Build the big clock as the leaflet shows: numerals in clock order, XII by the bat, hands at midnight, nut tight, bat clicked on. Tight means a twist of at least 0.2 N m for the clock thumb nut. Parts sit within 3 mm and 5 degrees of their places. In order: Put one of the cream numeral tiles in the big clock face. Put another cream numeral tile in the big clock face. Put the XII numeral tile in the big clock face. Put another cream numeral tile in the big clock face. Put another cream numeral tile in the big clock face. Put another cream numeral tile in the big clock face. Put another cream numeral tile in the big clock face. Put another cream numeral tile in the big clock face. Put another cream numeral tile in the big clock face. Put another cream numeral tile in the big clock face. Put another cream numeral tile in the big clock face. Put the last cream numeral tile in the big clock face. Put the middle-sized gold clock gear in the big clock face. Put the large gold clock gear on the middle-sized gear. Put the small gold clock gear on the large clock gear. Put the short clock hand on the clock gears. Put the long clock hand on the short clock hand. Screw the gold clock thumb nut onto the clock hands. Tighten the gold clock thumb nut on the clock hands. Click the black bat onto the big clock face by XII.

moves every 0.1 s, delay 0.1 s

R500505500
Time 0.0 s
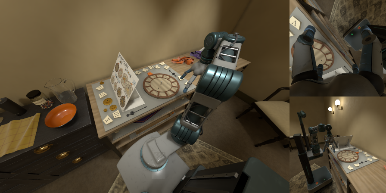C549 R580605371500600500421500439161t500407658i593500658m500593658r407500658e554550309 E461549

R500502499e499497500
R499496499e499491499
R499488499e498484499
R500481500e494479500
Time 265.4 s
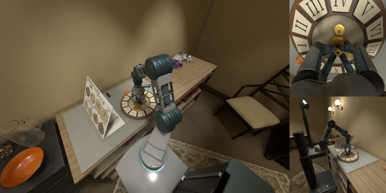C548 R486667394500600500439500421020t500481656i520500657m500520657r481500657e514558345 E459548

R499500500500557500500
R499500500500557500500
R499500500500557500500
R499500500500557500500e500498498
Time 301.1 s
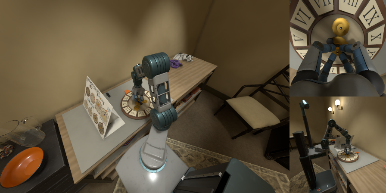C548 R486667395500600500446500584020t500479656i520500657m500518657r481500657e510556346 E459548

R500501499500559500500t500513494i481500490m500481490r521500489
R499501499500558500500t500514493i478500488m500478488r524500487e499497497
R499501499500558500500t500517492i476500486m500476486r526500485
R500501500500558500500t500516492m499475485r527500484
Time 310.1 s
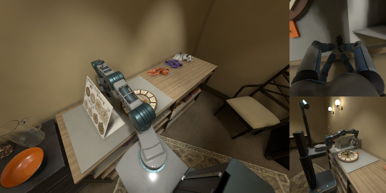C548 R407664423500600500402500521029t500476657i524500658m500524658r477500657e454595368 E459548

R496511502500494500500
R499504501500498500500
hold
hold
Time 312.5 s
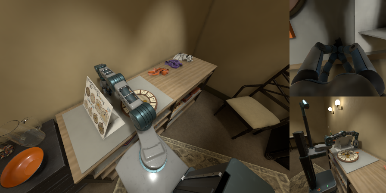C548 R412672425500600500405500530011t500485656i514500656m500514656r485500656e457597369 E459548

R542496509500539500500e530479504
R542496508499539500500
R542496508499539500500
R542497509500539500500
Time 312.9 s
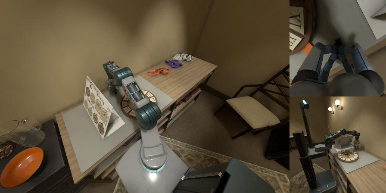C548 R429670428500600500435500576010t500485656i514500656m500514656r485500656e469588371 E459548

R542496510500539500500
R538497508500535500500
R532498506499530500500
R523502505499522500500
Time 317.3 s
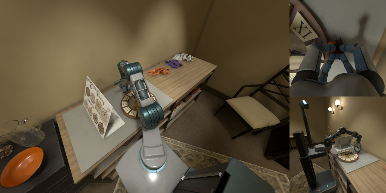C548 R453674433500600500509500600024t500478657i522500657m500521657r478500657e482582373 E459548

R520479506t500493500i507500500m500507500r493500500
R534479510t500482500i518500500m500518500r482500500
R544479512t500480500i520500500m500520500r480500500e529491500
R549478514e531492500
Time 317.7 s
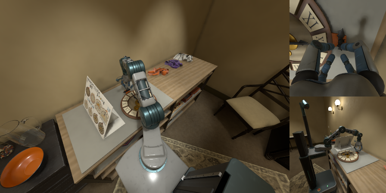C548 R461665435500600500509500600040t500470657i529500657m500529657r471500657e487578372 E459548

R550477514i508500500m500508500r492500500e529493501
R550477514e528495501
R550478514500500499500e526498502
R547480513
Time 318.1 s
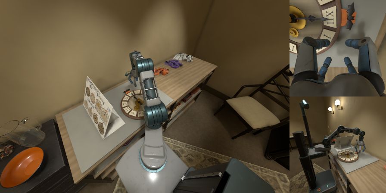C548 R481655441500600500509500600069t500456657i544500657m500544657r456500657e500575373 E459548

R539484511
R529488508
R521491506
R511496503
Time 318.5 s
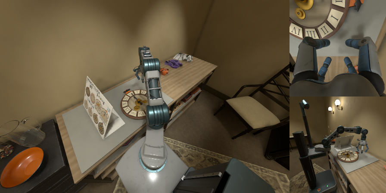C548 R498648445500600500509500600070t500456657i544500657m500544657r456500657e508576374 E459548

R504500501
hold
hold
hold
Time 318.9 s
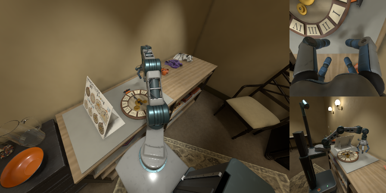C548 R501646446500600500509500600070t500456657i544500657m500544657r456500657e509576375 E459548

hold
R499501499
hold
hold
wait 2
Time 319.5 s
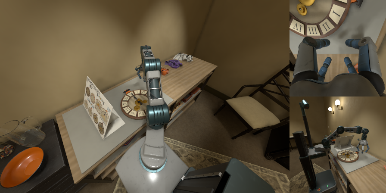C548 R501646446500600500509500600070t500456657i544500657m500544657r456500657e509576375 E459548

hold
hold
hold
hold
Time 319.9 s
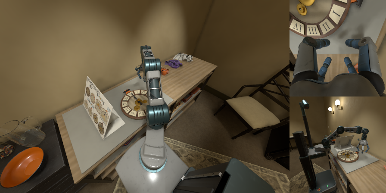C548 R501646446500600500509500600070t500456657i544500657m500544657r456500657e509576375 E459548

hold
hold
hold
hold
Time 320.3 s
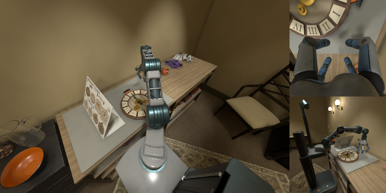C548 R501646446500600500509500600070t500456657i544500657m500544657r456500657e509576375 E459548

done
